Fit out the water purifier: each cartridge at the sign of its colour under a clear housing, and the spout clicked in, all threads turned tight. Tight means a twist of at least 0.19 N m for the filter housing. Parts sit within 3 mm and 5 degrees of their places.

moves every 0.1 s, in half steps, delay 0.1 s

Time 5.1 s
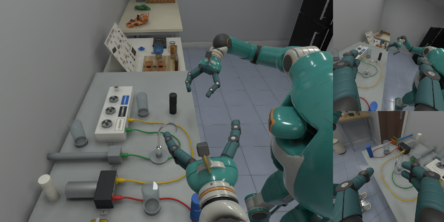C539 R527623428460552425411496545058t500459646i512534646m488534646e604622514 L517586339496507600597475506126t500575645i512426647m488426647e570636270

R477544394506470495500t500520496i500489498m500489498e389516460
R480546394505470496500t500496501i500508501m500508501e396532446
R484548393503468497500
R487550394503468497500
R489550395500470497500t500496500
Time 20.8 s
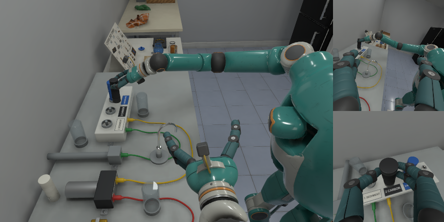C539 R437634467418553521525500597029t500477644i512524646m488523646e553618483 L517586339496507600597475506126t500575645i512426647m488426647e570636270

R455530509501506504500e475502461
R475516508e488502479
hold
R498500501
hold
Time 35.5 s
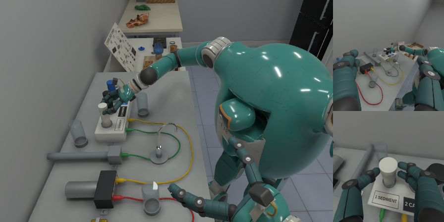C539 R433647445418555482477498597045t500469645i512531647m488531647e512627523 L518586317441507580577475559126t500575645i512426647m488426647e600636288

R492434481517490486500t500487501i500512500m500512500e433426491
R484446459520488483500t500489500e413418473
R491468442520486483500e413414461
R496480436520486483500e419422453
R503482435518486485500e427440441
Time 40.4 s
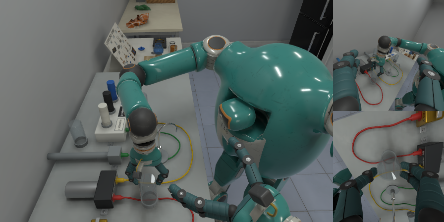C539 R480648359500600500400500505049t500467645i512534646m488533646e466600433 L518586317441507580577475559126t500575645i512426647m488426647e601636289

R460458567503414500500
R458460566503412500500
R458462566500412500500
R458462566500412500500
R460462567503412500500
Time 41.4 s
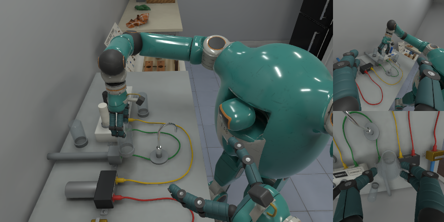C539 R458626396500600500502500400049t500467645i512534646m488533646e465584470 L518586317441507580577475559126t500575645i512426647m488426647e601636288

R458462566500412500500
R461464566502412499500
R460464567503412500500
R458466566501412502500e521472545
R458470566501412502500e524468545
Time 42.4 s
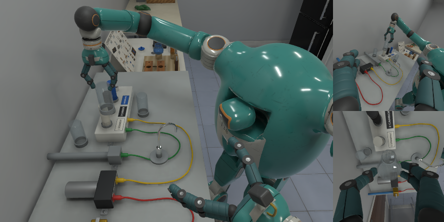C539 R436609433500600500599500510049t500467645i512534646m488533646e475575493 L518586317441507580577475559126t500575645i512426647m488426647e601636289

R468504552501432502500
R475506539501448502500
R483506527500466500500
R493504514500482500500
R498502504
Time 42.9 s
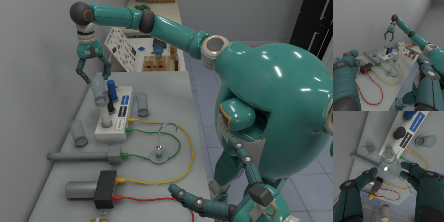C539 R429610445500600500583500556049t500467645i512534646m488533646e477575497 L518586317441507580577475559126t500575645i512426647m488426647e601636289

hold
hold
R499508498
R497518500
R500532500502498499500
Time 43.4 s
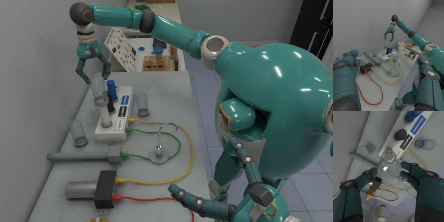C539 R429612445500600500582500557049t500467645i512534646m488533646e477576497 L518586317441507580577475559126t500575645i512426647m488426647e601636289

R501542502
R500554500500500500500
R500560500
R500562500e506506511
R500558500
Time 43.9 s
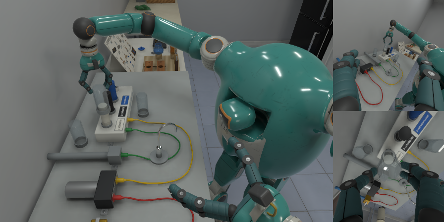C539 R429625445500600501582500558049t500467645i512534646m488533646e478579499 L518586317441507580577475559126t500575645i512426647m488426647e601636289

R502548499
R502540499
R500528500
R500516500
R500508500
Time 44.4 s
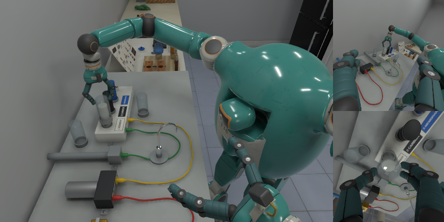C539 R429636445500600500582500557049t500467645i512534646m488533646e478581500 L518586317441507580577475559126t500575645i512426647m488426647e601636289

R500504500
R500502500
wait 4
R500498500
hold
hold
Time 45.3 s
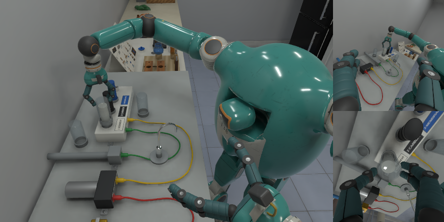C539 R429637445500600500582500557049t500467645i512534646m488533646e478581500 L518586317441507580577475559126t500575645i512426647m488426647e601636289

hold
R500504500
R500508497
R500510497
R500510500498508501500
R500506500498544501500
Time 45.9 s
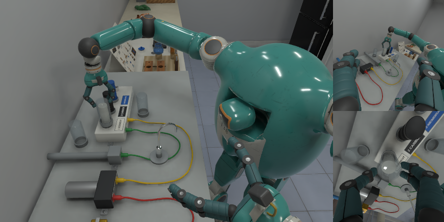C539 R429639444500600500583500556049t500467645i512534646m488533646e478581500 L518586317441507580577475559126t500575645i512426647m488426647e601636289

R500502500499584498500
R500500503499608498500
R500500503499616498500
R501500502500618500500e500494500
R501500502500618500500
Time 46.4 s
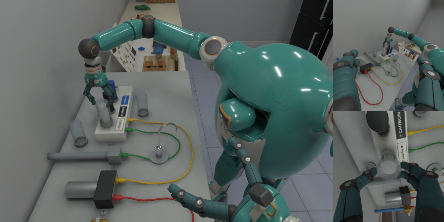C539 R429640444500600500593500464049t500467645i512533646m488532646e478581500 L518586317441507580577475559126t500575645i512426647m488426647e600636288

R501500502499618498500
R503500500499618498500
R503500500499618498500
R503500500499618498500e502490499
R502500499499618498500
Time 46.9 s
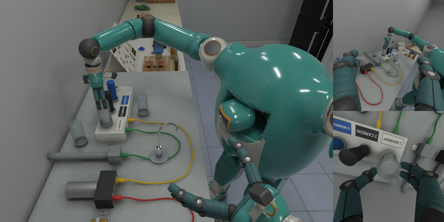C539 R429640445500600500509500400049t500467645i512533646m488532646e478580500 L518586317441507580577475559126t500575645i512426647m488426647e600636288

R502500499499618498500
R503500497499618498500
R500500497500618500500
R500500497498618501500
R500500497498618501500
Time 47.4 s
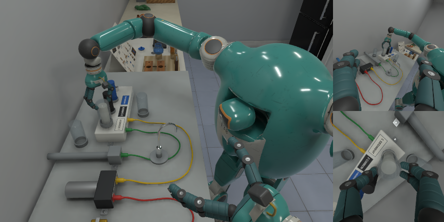C539 R429640445500600500415500448049t500467645i512533646m488532646e478580500 L518586317441507580577475559126t500575645i512426647m488426647e601636289

R500500497497618500500
R497500497497618500500
R497500497500618500500e500492497
R497500497500616500500t500511497i500493499m500493499
R497500497498604501500t500504500i500498500m500498500
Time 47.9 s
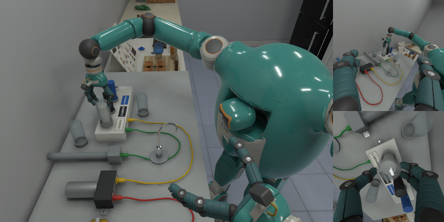C539 R429640444500600500415500553049t500466645i512533646m488532646e478579500 L518586317441507580577476559126t500575645i512426647m488426647e601635289

R497500500498582501500t500499500i500501500m500501500
R497500500498516501500t500498500i500502500m500502500
R497500500500446500500t500497500i500504500m500503500
R499500498501406502500t500496500i500505500m500504500
R500500500501390502500i500503500
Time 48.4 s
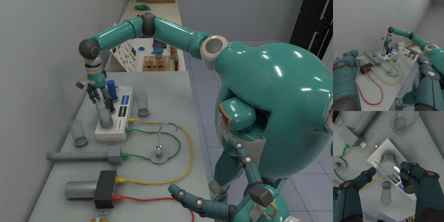C539 R429640444500600500408500539057t500462646i512537646m488536646e478580500 L518586317441507580577475559126t500575645i512426647m488426647e601636289

R500500500500384500500i500502500
R500500500500382500500m500502500
R500500500501382502500e500496500
R500500500501382502500
R500500500500382500500
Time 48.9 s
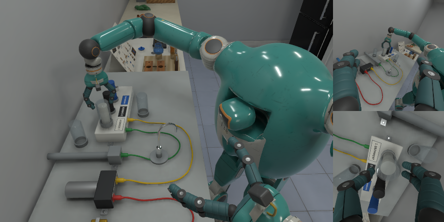C539 R429640444500600500424500435060t500461646i512538646m488538646e478580500 L518586317441507580577475559126t500575645i512426647m488426647e601636288

R500498500501382502500
R500500500501382502500
R500500500500382500500
R500500500502382499500
R500500500501382502500e500500500
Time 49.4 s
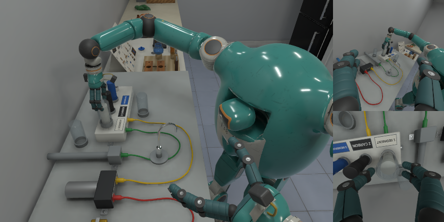C539 R429640444500600500525500403060t500461646i512538646m488538646e478581500 L518586317441507580577475559126t500575645i512426647m488426647e601636288

R500500500501382502500
R500500500501382502500
R500502500501382502500
R500500500500382500500e500498500
R500500500500382500500
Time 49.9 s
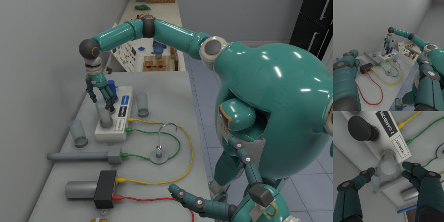C539 R429640444500600500595500469060t500461646i512538646m488538646e478581500 L518586317441507580577475559126t500575645i512426647m488426647e601636288

R500500500501386502500t500504500i500496500m500496500
R500500500501406502500i500498500m500498500
R500500500500432500500t500505499i500497500m500497500
R500500500500464500500t500503500i500497500m500497500
R500500500500488500500t500501500i500495500m500495500
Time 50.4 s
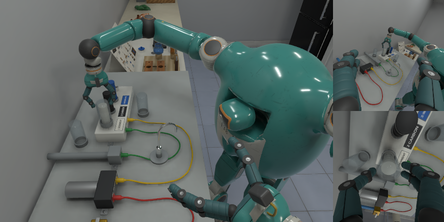C539 R429640444500600500591500542054t500464645i512535646m488535646e478582500 L518586317441507580577475559126t500575645i512426647m488426647e600636288

Ri500495500
Ri500500501m500495500
R500500500500508500500t500504499i500498500m500499500
R500500500500538500500t500509498i500494499m500496499
R500500500500572500500t500514497i500490498m500492498
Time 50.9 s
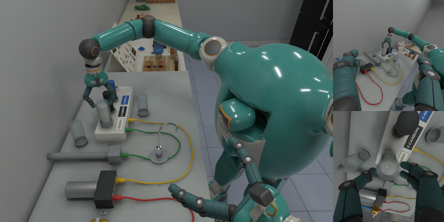C539 R429640444500600500595500532051t500465645i512533647m488533647e478582500 L518586317441507580577475559126t500575645i512426647m488426647e600636288

R500500500500596500500m500491498e502490499
R500500500500610500500t500514497i500490498m500490498
R500500500499618498500
R500500500499618498500
R500498500500618500500i500490498
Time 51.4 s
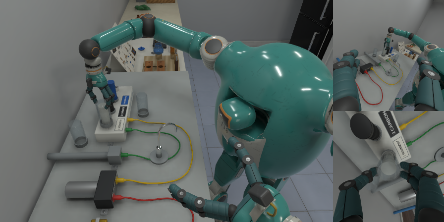C539 R429640444500600500577500436049t500466645i512532647m488532646e478581500 L518586317441507580577475559126t500575645i512426647m488426647e601636289

R500500500500618500500
R500500500499618498500
R500500500499618498500
R500500500500618500500
R500500500500618500500e500494500
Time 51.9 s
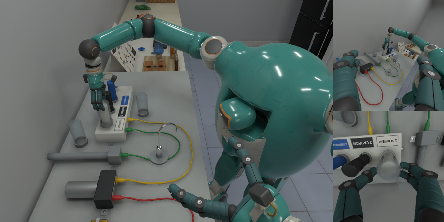C539 R429641444500600500477500403049t500466645i512532647m488532646e478581500 L518586317441507580577475559126t500575645i512426647m488426647e601635289

R499500498497618500500
R499498498497618500500
R499498498498618501500
R499500498500618500500
R499500498499618498500e502490499
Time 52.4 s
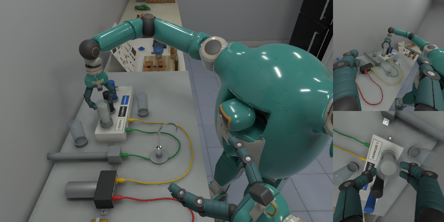C539 R429641444500600500403500477049t500466645i512532647m488532646e478581500 L518586317441507580577475559126t500575645i512426647m488426647e600636288

R499500498497618500500
R500500500498620501500
R500500500500618500500
R499500498500618500500
R499500498500614500500t500510498i500492498m500493499
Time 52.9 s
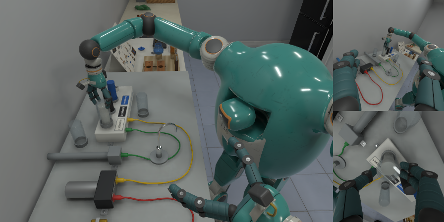C539 R429641444500600500437500577049t500466645i512532647m488532646e478579500 L518586317441507580577475559126t500575645i512426647m488426647e601636289

R500498500500594500500t500503500i500497500m500498500
R500498500500562500500t500499500i500501500m500501500
R500500500500500500500t500498500i500502500m500502500
R500500500500440500500t500497500i500503500m500503500
R500500500500404500500t500496500i500504500m500504500
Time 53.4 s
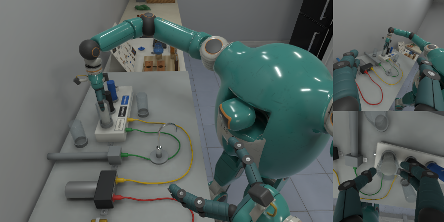C539 R429641444500600500458500591053t500464645i512534647m488534646e478580500 L518586317441507580577475559126t500575645i512426647m488426647e601636289

R500500500500390500500
R500500500501384502500t500498500i500503500m500503500e500498500
R500502500501382502500
R500500500500382500500
R500498500500382500500
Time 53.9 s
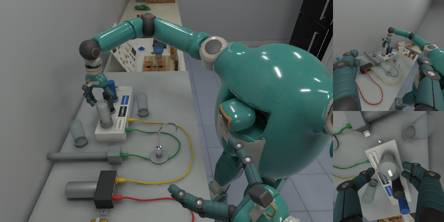C539 R429641444500600500400500506060t500461645i512538647m488538646e478580500 L518586317441507580577475559126t500575645i512426647m488426647e600636288

R500502500501382502500
R500500500501382502500
R500500500503382500500e500494497
R500500500503382500500
R500498500500382500500
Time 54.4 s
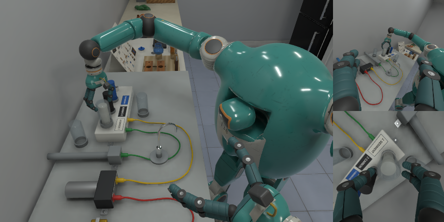C539 R429640444499600500451500413060t500461645i512538647m488538646e478580500 L518586317441507580577476559126t500575645i512426647m488426647e601635289

R501506502502382499500
R498500501500382500500
R500498500501384502500
R500500500501384502500
R500500500500382500500
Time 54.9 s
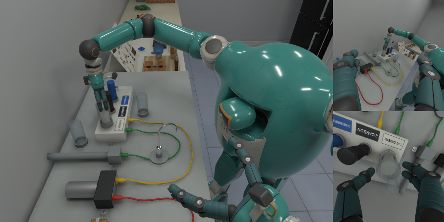C539 R429641444500600500555500417060t500461645i512538647m488538646e478581500 L518586317441507580577475559126t500575645i512426647m488426647e601635289

R500500500500382500500
R500500500501382502500e500496500
R500500500501382502500
R500498500500386500500t500504500i500496500m500496500
R500498500500406500500i500498500m500498500
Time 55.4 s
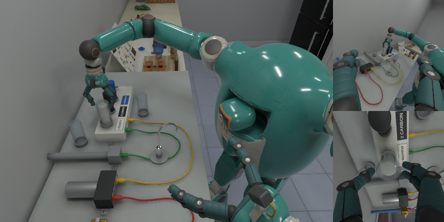C539 R429640444500600500598500520057t500462645i512537647m488537646e478582500 L518586317441507580577475559126t500575645i512426647m488426647e601636289

R500502500501430502500t500505500i500497500m500497500
R500500500500462500500i500497500m500497500
R500498500500488500500t500501500i500495500m500495500
R500500500t500499500i500495500m500495500
Ri500495500m500499500
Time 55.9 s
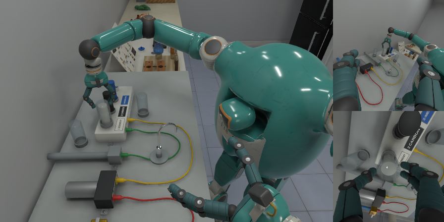C539 R429641444500600500590500543052t500464645i512533647m488533647e478582500 L518586317441507580577475559126t500575645i512426647m488426647e601636289

R500500500500506500500t500502500i500499500m500499500
R499500498500536500500t500508499i500496499m500496499
R499500498500572500500t500513497i500493498m500492498
R500500500499598498500t500514497i500491498m500490498
R500500500497612500500t500513497i500489498m500489498e501494502
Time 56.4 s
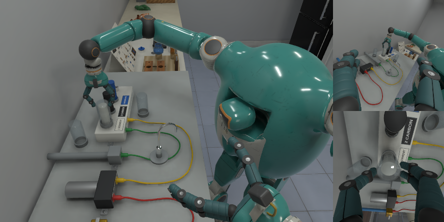C539 R429641444500600500600500498049t500466645i512532647m488532646e478582500 L518586317441507580577475559126t500575645i512426647m488426647e601636289

R502500499500618500500
R502498499500618500500
R499498498499618498500
R499500498499618498500
R500500500500618500500e502490499
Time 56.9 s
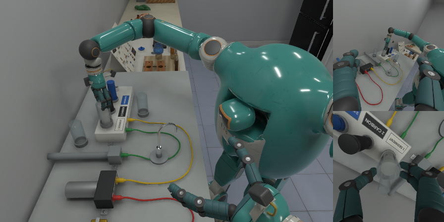C539 R429641444500600500543500409048t500466645i512531647m488532646e478582500 L518586317441507580577475559126t500575645i512426647m488426647e600636288

R499500498500618500500
R499500498500618500500
R500500500497618500500
R500500500497618500500
R499500498499618498500
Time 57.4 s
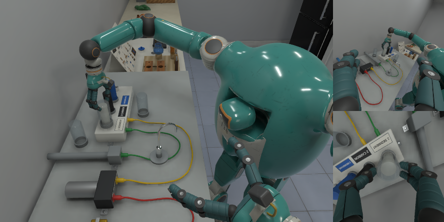C539 R429641444500600500438500422048t500466645i512531647m488532646e478580500 L518586317441507580577475559126t500575645i512426647m488426647e601636289

R499500498500618500500
R500500500500618500500
R500500500499618498500
R500500500499618498500e500494500
R500500500500618500500
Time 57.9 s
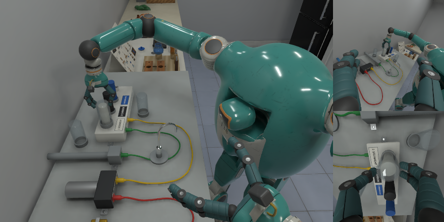C539 R429641444500600500402501521048t500466645i512531647m488532646e478580500 L518586317441507580577475559126t500575645i512426647m488426647e600636288

R500500500500618500500
R500498500498618501500
R500500500498614501500t500510498i500493498m500493499
R500500500500594500500t500503500i500498500m500498500
R500500500499564498500t500499500i500501500m500501500
